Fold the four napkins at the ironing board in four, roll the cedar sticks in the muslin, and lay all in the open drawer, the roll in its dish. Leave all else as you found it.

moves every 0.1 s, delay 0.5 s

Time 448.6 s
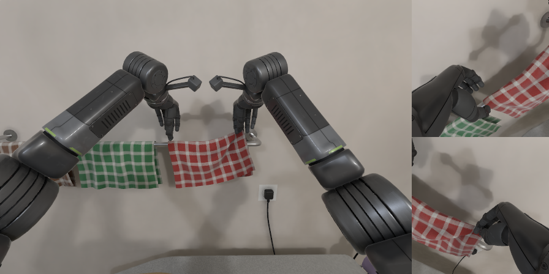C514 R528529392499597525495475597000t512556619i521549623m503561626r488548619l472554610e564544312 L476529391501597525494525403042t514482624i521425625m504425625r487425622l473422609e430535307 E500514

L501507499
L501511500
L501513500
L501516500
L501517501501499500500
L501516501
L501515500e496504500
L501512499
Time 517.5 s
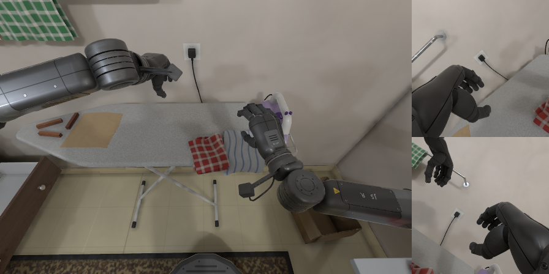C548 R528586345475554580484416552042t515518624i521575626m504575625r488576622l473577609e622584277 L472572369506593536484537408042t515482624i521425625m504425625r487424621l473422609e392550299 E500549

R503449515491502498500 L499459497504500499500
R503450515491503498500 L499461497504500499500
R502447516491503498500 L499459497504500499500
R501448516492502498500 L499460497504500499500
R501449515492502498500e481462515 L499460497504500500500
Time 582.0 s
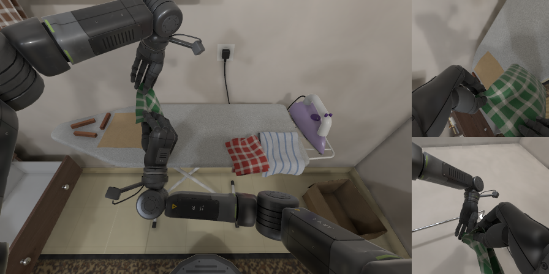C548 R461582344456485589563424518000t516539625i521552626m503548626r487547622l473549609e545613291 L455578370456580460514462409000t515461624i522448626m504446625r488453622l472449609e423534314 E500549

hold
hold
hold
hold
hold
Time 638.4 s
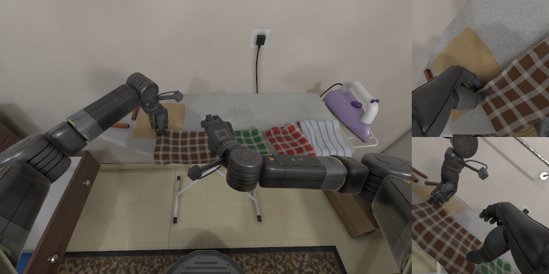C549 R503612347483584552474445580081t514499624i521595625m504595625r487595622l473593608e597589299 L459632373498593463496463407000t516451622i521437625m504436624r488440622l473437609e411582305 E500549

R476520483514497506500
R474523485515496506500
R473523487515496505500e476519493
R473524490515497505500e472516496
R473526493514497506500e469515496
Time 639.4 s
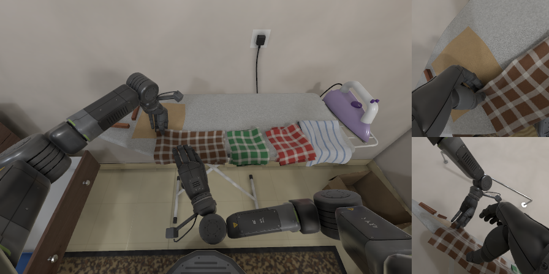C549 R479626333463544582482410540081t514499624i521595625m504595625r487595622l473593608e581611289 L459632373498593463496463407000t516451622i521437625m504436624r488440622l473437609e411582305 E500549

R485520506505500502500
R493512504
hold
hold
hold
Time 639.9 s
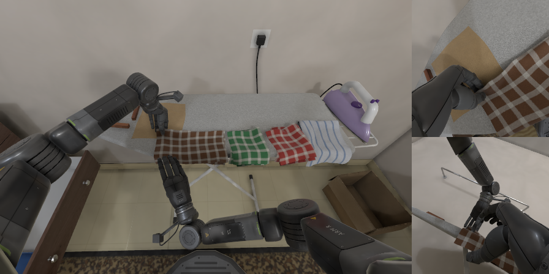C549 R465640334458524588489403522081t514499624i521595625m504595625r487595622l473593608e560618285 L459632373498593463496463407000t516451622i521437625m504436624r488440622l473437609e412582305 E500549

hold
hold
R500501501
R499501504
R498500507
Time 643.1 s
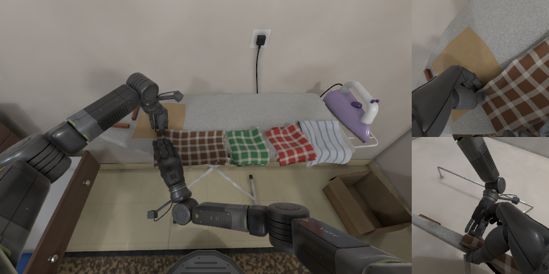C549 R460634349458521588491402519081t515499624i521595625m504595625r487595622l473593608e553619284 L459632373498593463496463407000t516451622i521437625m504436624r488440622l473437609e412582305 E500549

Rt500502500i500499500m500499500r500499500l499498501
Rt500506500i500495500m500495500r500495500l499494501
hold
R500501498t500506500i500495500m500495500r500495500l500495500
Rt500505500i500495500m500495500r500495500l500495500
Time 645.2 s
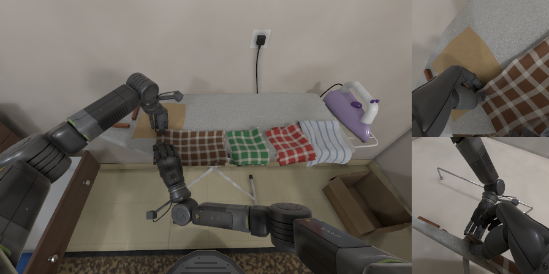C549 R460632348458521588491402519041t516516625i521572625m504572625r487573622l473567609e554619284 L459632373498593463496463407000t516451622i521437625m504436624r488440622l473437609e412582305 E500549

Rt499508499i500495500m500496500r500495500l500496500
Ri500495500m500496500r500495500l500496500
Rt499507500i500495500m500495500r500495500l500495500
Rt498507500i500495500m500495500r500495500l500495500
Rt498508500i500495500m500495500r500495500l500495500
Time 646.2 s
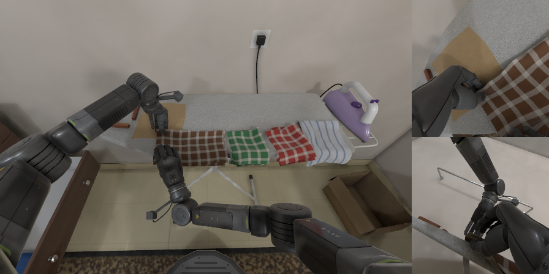C549 R459632348458521588491402519020t517523625i521557626m504559625r487557622l473553609e554619284 L459632373498593463496463407000t516451622i521437625m504436624r488440622l473437609e412582305 E500549

Rt500507500m500495500
R501501498t500507500i500497499m500495500
R501502498t500505498i500498499m500499499
Rt501512496i499493498m500497498
R501502499t501518494i499490496m500495497
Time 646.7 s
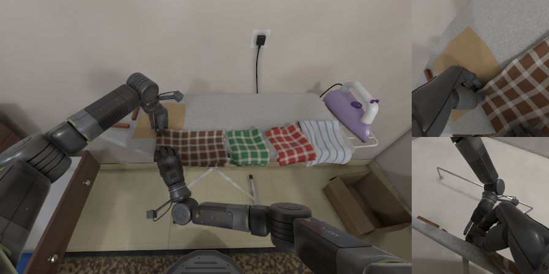C549 R460632349458521588491402519001t515535625i521549625m504552625r487549622l473549609e554619284 L459632373498593463496463407000t516451622i521437625m504436624r488440622l473437609e412582305 E500549

R501502499t502520494i499489496m500494498
R500502498
R500502498
R501502499t502519493m501494497
R501502499
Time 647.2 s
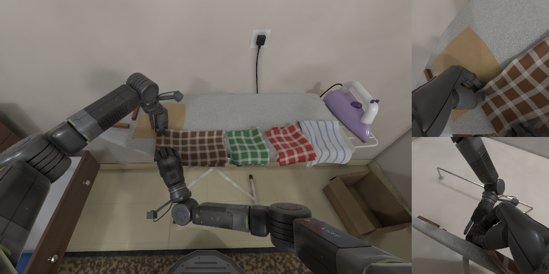C549 R460632349458521588491402519000t515536625i521551626m504549626r487547622l473549609e554619284 L459632373498593463496463407000t516451622i521437625m504436624r488440622l473437609e412582305 E500549

R501502499
R501502499
R501502499
R501503499
hold
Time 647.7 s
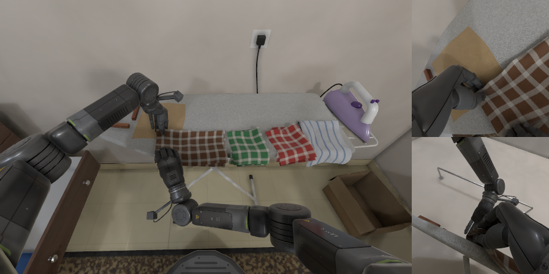C549 R460633348458521588491402519000t515537625i522550626m504549626r487547622l473549609e553619284 L459632373498593463496463407000t516451622i521437625m504436624r488440622l473437609e412582305 E500549

R500502498
R500502498
hold
R501502499
Rt502516495i498490496
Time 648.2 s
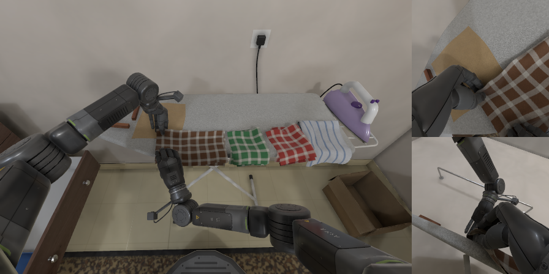C549 R460634348458521588491402519000t515537625i522550626m504549626r487547622l473549609e553620284 L459632373498593463496463407000t516451622i521437625m504436624r488440622l473437609e412582305 E500549

R501503499t501512497i498493497m500496498
Ri498492497
R501504499t502514496m500495498
Rt502515495i499490496m500494497
R501504499500500499500t502517494
Rt502518494i499489496m501493497
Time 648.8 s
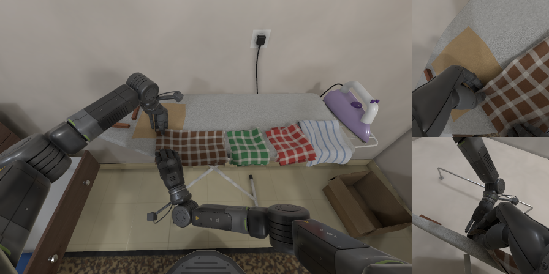C549 R460634348458521588491402519000t515537625i522550626m504549626r487547622l473549609e553620283 L459632373498593463496463407000t516451622i521437625m504436624r488440622l473437609e412582305 E500549

Rt502519493i498489495
hold
R501504500i498488495
Rm500493496
hold
hold
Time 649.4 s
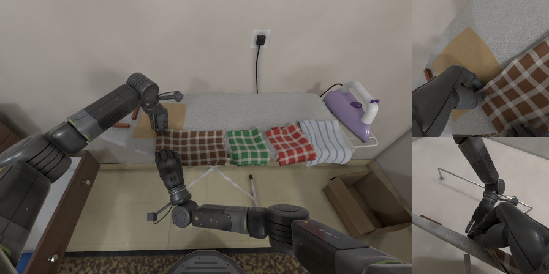C549 R459635348458520588491402518000t514538625i522550626m504550627r487547622l473549609e552620283 L459632373498593463496463407000t516451622i521437625m504436624r488440622l473437609e412582305 E500549

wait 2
R502498499500500503500 L501496499499499501500
R503492499500500505500 L502490499498499502500
R504485499500499509500 L503483499497500504500
R504479499500499511500t502513496i498490496m501494497 L503478499497500506500e507482510
R504474498500500513500t502509497i498492497m501495498 L502473498498500507500
R504472497500500513500 L501470498499500508500
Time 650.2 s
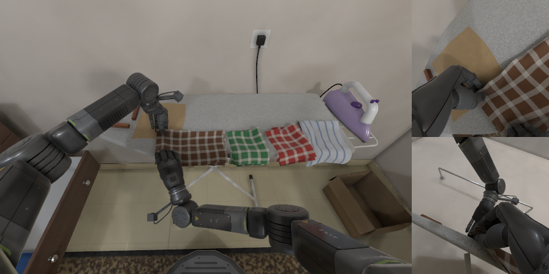C549 R459635348458520588491402518000t514540625i523552626m503550626r487547622l473549609e552620283 L459632373498593463496463407000t516451622i521437625m504436624r488440622l473437609e412582305 E500549

R504471497500500513500 L501470497499500509500
R504471498500500513500 L501470497500500509500
R504471497500500513500 L501469497500500508500
R504471497500500513500 L500470496500500508500
R503470497500500513500 L499469496500500509500
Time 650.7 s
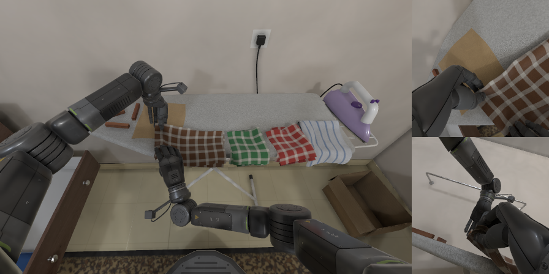C549 R461627347454514588506402519000t514539625i522551626m503550626r487547622l473549609e553620283 L459623373492591459500459409000t516451622i521437625m504436624r488440622l473437609e414576308 E500549

R502471497500500513500 L499470496500500509500
R502470497500500512500 L499470497500500507500e506475506
R501471497500500511500 L499470498500500506500e504468505
R500470497500501509500e493495506 L498470498500500506500e502463503
R498471497500500508500e493491512 L498470497499500506500e503462502
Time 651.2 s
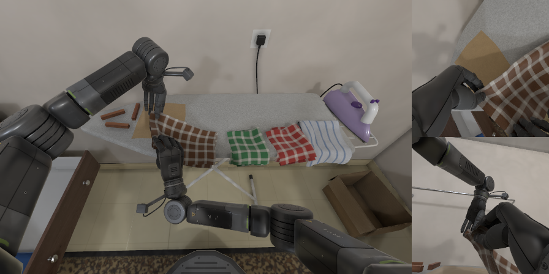C549 R462611346452504588528406520000t514538625i522551626m504549626r487547622l473549609e554620284 L458607372479589459506459409000t516451622i521437625m504436624r488440622l473437609e417567312 E500549

R498470498501500508500e493485519 L498470497499500505500e503461500
R497471498501500507500e492481522 L498470498500500505500e504462499
R496470497500500507500e490482520 L498470498500500505500e505463497
R496471497500500507500e489482519 L498470498500500505500e506464496
R495473497500500507500e488485514 L498472498500500504500e507467495
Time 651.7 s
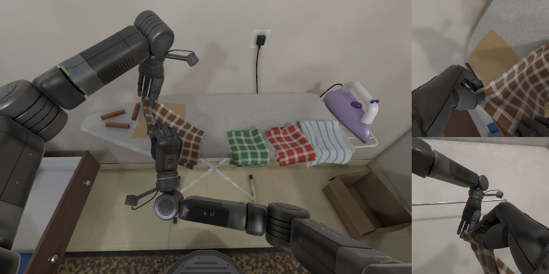C549 R462596345452496588545413520000t514538625i522551626m504549626r487547622l473549609e551619284 L457592371468585459511460409000t516451622i521437625m504436624r488440622l473437609e419554314 E500549

R495476498500500507500e487489509 L497475498500500504500e507471495
R497482498500500505500e490491506 L498481498500500503500e506479496
R498486498500500504500e493491506 L499486498500500503500e505485497
R500492499e496493505 Le503491498
R500498499 L501498499
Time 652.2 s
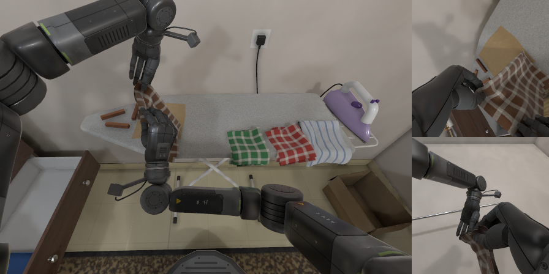C549 R460580345453489588556420520000t514538625i522551626m504549626r487547622l473549609e547611293 L455576370460581458514460409000t516451623i521437625m504436624r488440622l473437609e422536313 E500549

L501500499
hold
hold
hold
hold
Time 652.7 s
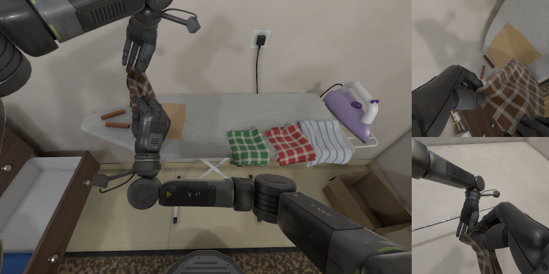C549 R459571344454486588563425520000t514538625i522551626m504549626r487547622l473549609e543606297 L453567369456579458516461409000t516451622i521437625m504436624r488440622l473437609e424527312 E500549

hold
R502501498
hold
hold
R501500499
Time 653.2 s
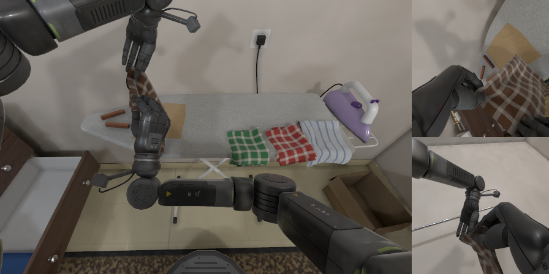C549 R458571344454486588563425520000t514538625i522551626m504549626r487547622l473549609e542606297 L453567369456579458516461409000t516451622i521437625m504436624r488440622l473437609e424526312 E500549

hold
hold
hold
hold
hold
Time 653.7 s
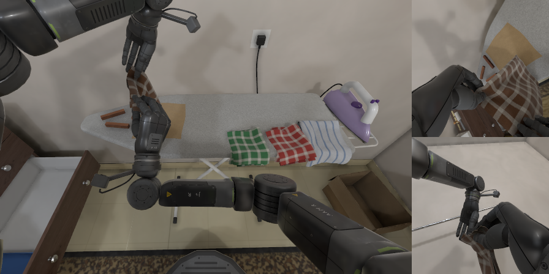C549 R459571344454486588563425520000t514538625i522551626m504549626r487547622l473549609e543606297 L453567369456579458516461409000t516451623i521437625m504436624r488440622l473437609e424526312 E500549

hold
hold
hold
hold
hold
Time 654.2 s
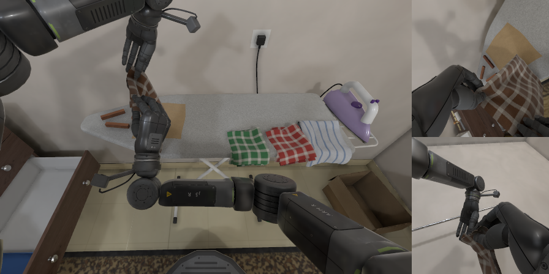C549 R459571344454486588563425520000t514538625i522551626m504549626r487547622l473549609e543606297 L453567369456579458516461409000t516451623i521437625m504436624r488440622l473437609e424526312 E500549

hold
hold
hold
hold
R502504499 L503504499501500500500
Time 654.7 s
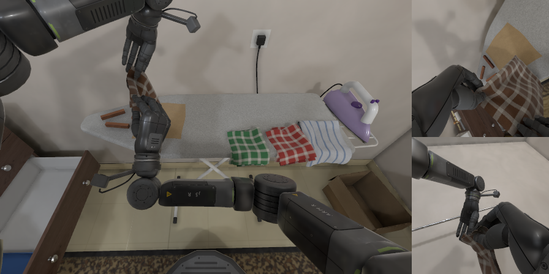C549 R459571344454486588563425520000t514538625i522551626m504549626r487547622l473549609e543606297 L453567369456579458516461409000t516451623i521437625m504436624r488440622l473437609e424526312 E500549

R504507500 L504508499
R507511501 L507512499
R509513501500501500500 L509513500
R511514500 L512514500501501499500
R513513500 L514513500
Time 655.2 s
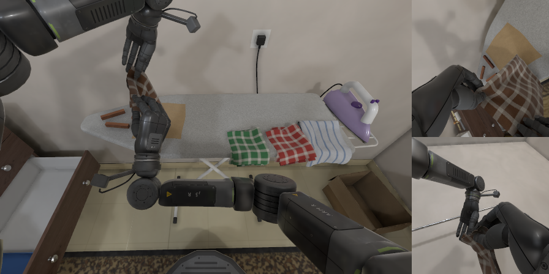C549 R459571344454486588563425520000t514538625i522551626m504549626r487547622l473549609e543606297 L453567369456579458516461409000t516451623i521437625m504436624r488440622l473437609e424526312 E500549

R516511500 L517511499501500498500
R519510500 L520510499500500498500
R522509500 L521509499500500497500
R523508500e521500502 L522508500
R522508500e521499502 L521507500500500498500
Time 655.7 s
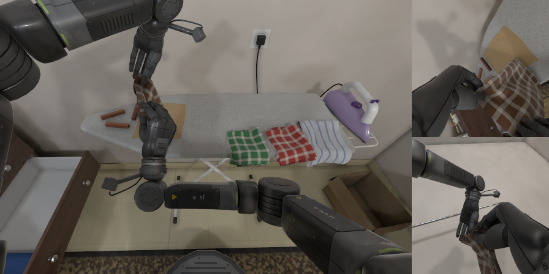C549 R462577345455486588563425520000t514538625i522551626m504549626r487547622l473549609e545608296 L457573370456580459515462409000t516451622i521437625m504436624r488440622l473437609e425529313 E500549

R522508499e520500501 L522508499500500497500
R521510499 L520510499500500497500
R520511499 L520511499500500497500
R519511500501500499500 L518511500501500497500
R519512500 L519512499501500496500
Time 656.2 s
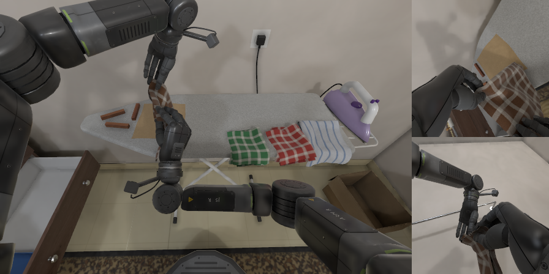C549 R472581345455486588563425520000t514538625i522551626m504549626r487547622l473549609e554610295 L467577370459582459514462409000t516451622i521437625m504436624r488440622l473437609e430532315 E500549

R518512500500500499500 L518512499500500496500e511502502
R518512499500500499500 L518511499500500496500
R519512499 L518510500500500496500
R519511499500500499500 L518510499500500496500
R519509499500500499500e519496499 L519509499500500496500
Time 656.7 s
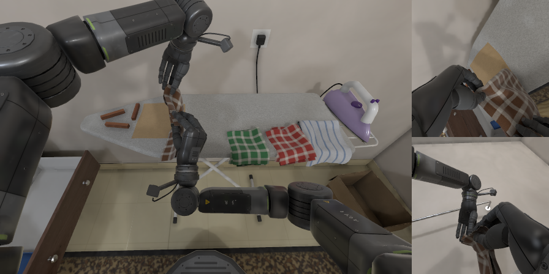C549 R482586346455486588562424519000t514538625i522551626m504549626r487547622l473549609e564611294 L477582371464584460512461409000t516451622i521437625m504436624r488440622l473437609e437535317 E500549

R519506499500500499500 L519507499501500497500
R520505500 L520505499501500497500
R521506500 L520505499500500497500
R521506499 L520505499500500497500
R520505499500500499500 L520505499
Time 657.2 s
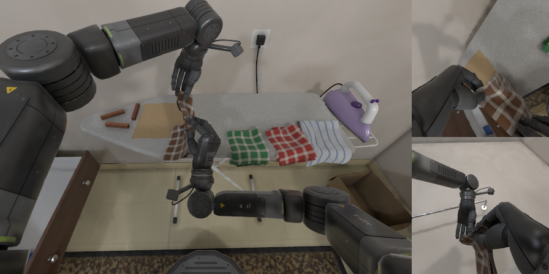C549 R491591346455487588561423520000t514538625i522551626m504549626r487547622l473549609e574612291 L486588371470586459509460409000t516451622i521437625m504436624r488440622l473437609e442538318 E500549

R521504499 L521504499501500498500
R521503499e519492497 L520503499500500497500
R520503499e518492498 L519502499500500497500
R517502499e515493498 L517502499
R513502499 L513502498501500498500
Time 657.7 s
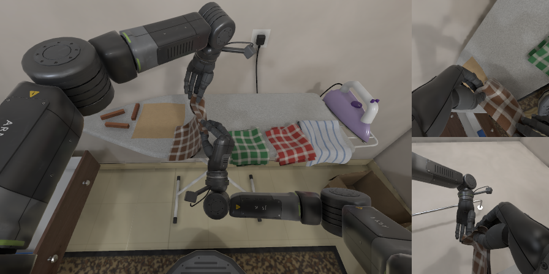C549 R502594346455487588560422520000t514538625i522551626m504549626r487547622l473549609e583610289 L497590371474588459507460409000t516451622i521437625m504436624r488440622l473437609e448540318 E500549

R509501499 L509501498
R504501499 L504500499500500499500
hold
hold
R499500499500500499500
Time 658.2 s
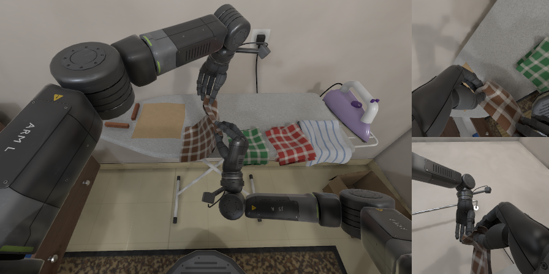C549 R512595346455488588559422520000t514538625i522551626m504549626r487547622l473549609e592607287 L507591371477588459506460409000t516451622i521437625m504436624r488440622l473437609e457542317 E500549

hold
hold
hold
R498501499
R497501499 L497501498
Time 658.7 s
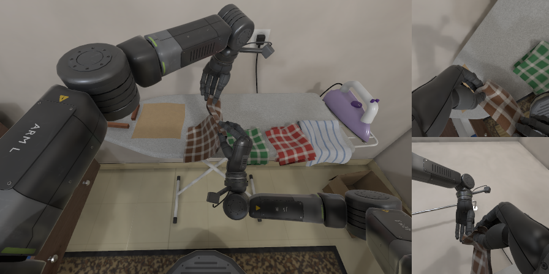C549 R513595346454488588559422520000t514538625i522551626m504549626r487547622l473549609e595606286 L509591371478589459505460409000t516451622i521437625m504436624r488440622l473437609e460542317 E500549

R497501499
hold
hold
hold
R501504498 L502503498
R502507497500500499500 L504507496
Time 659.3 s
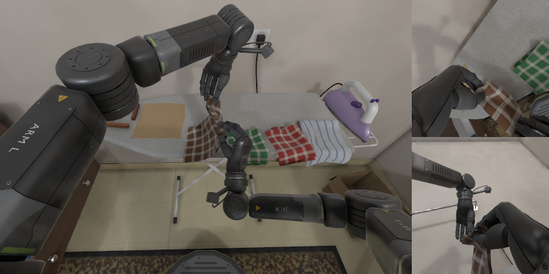C549 R513595346454488588559422520000t514538625i522551626m504549626r487547622l473549609e595606286 L508591371478589460505460409000t516451622i521437625m504436624r488440622l473437609e459542317 E500549

R504512495500500497500 L507512495
R504514494501500497500 L508515494500500499500
R504517494501500496500 L507517494
R502519495500500496500 L505519495500500499500e502504500
R499520497500500493500 L500520497500500498500
R496521498500500491500 L496520498
